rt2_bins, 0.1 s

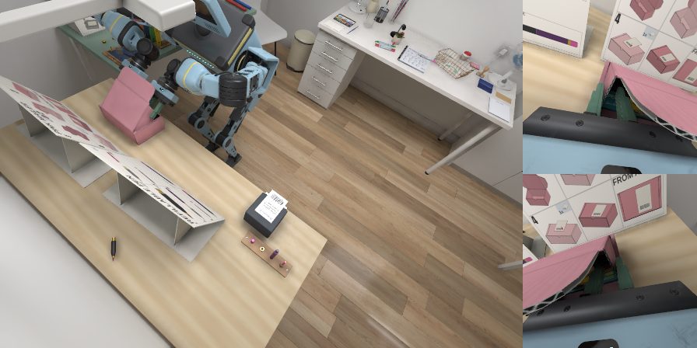R 537 -127 106, 82 -1 -57, -7 -99 -8, 22. L 540 53 107, 83 -1 -56, 6 -99 10, 22. Base. Camera 935 752 878, -51 -20 -84, -58 79 17

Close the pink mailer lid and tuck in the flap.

0 128 128 128 128 128 128 204 128 128 128 128 128 128 203 128 128 128
